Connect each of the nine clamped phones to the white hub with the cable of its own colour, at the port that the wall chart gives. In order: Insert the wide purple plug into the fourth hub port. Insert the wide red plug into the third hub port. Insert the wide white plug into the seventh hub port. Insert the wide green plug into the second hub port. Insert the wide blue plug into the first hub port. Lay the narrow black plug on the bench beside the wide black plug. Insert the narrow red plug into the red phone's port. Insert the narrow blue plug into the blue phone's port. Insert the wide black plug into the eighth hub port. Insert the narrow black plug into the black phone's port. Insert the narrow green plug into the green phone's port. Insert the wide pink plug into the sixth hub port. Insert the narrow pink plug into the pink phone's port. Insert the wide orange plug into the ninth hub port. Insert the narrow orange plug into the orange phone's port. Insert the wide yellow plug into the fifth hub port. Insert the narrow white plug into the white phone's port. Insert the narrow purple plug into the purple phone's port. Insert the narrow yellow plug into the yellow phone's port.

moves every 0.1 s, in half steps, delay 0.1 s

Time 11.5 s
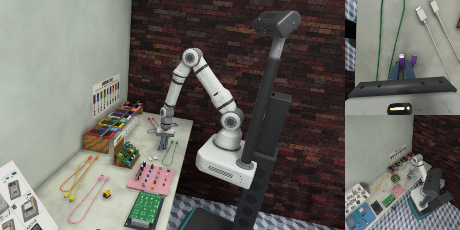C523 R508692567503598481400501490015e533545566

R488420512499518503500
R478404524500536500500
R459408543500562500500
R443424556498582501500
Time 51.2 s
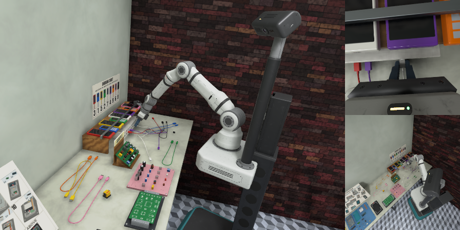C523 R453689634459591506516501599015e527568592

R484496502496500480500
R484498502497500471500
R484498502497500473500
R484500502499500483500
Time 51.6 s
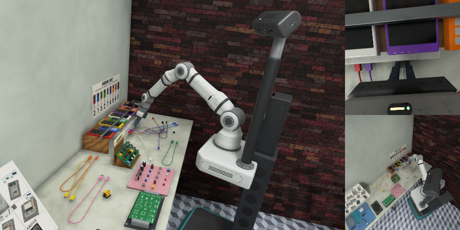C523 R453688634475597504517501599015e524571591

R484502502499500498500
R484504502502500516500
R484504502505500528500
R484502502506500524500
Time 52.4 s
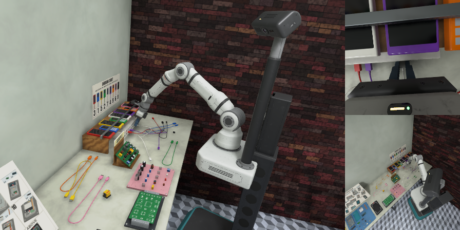C523 R453688634470595505517501599015e525570591

R503500501
R504500500
hold
hold
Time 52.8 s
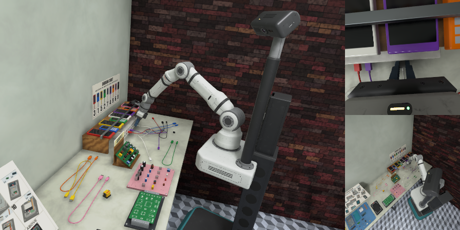C523 R453688634467594505516500599015e526569591

R500498500
hold
hold
hold
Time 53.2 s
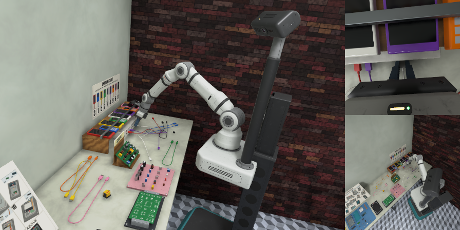C523 R453688634468595505517500599015e526569591

R502500499501500502513
hold
hold
R500498500
hold
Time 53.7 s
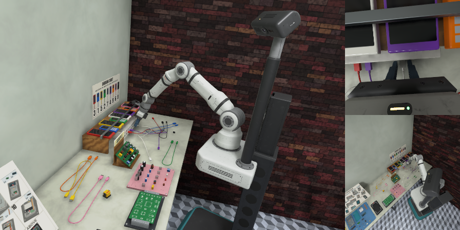C523 R453688634467594505516500599028e526568591

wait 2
R508480499
R517456499
R529424497
R540408492499502498500
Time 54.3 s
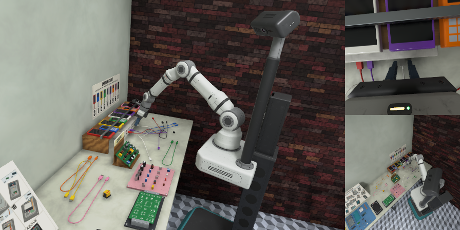C523 R455683634467594506517500599028e530562589

R557396485499508498500
R570398475499520498500
R582424462498538496500
R588456450498554494500
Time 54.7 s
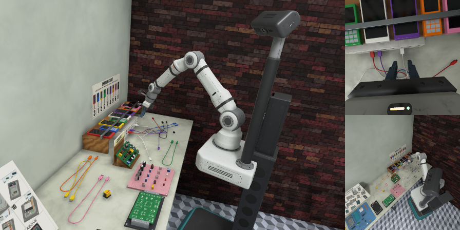C523 R467663631468594508526500597028e542544581

R582486448497560493500
R576498449498560494500
R571506451496558495500
R570508449496556495500
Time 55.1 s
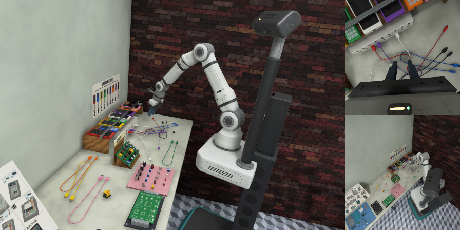C523 R483660620477596518562500579028e549535572

R572510450496558495500
R575514447496560495500
R580518443494566496500
R585522439492570497500
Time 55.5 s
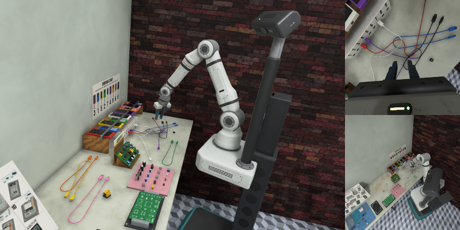C523 R498662610488597523588499548028e553531566

R590528434493574499500
R592536434493574499500
R576548442495562498500
R556556457496548500500
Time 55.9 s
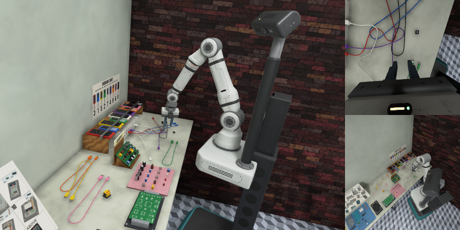C523 R516668597500598521600500501028e554530562

R531554476497528499500
R515544489
R503526497
R499510498498500501500
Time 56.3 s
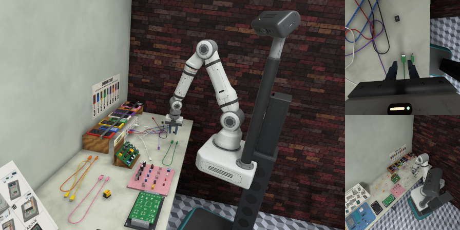C523 R521678593504598520599499484028e548534565

R500500500
hold
hold
R501518497
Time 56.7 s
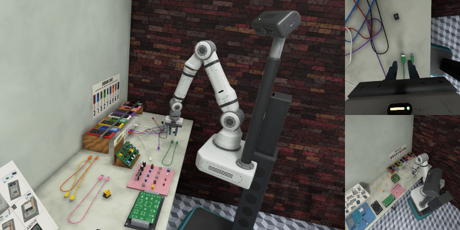C523 R521678593504598519599499484028e548534565

R503534497501502502500
R503550497
R503552497
R501544497
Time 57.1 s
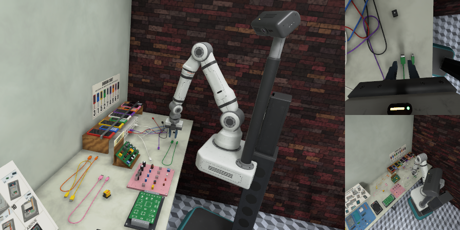C523 R522686592503598519599500483028e541540569

R501532497
R500518500
R500512500
R499508503
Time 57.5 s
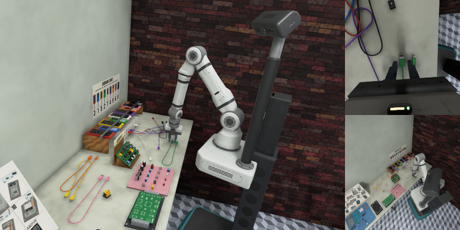C523 R522692592503598520599500483028e537543571

R500508500
R500506500
hold
R500506500
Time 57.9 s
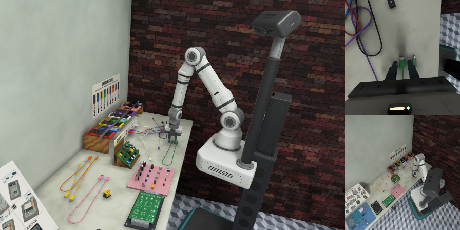C523 R522693592503598520599500483027e536544571

hold
hold
R500506500500500500473
hold
hold
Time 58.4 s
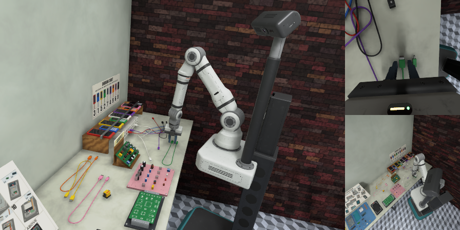C523 R522693592504598520599500483023e536544571

hold
hold
hold
hold
hold
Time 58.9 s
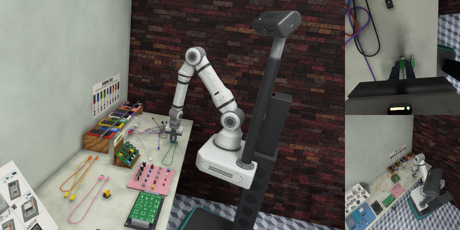C523 R523693592504598520599499483015e536544571

R490492502
R490476502
R492452501500498500500
R489434500500492500500
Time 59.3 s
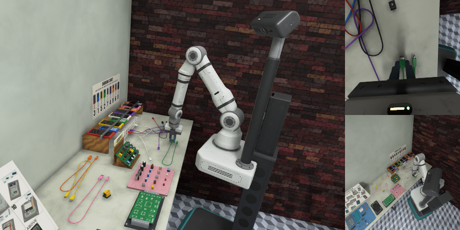C523 R521688592503598520599500484015e540541569

R471422499500476500500
R452422500502460499500
R431430501502442499500
R416444500502430499500
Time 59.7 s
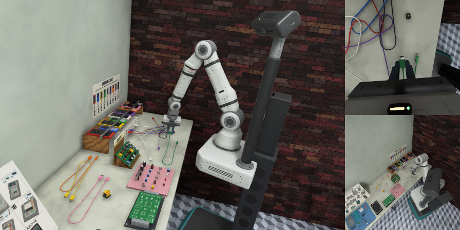C523 R513673592498598521600500508015e549532562

R407456500500424500500
R405464501500422500500
R407468500501422502500
R409470499503424501500
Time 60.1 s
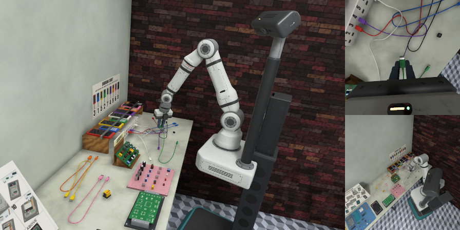C523 R494665592488598517582500557015e549532560

R410472498503424501500
R408478497501422502500
R400498498501422502500
R394522501501426502500
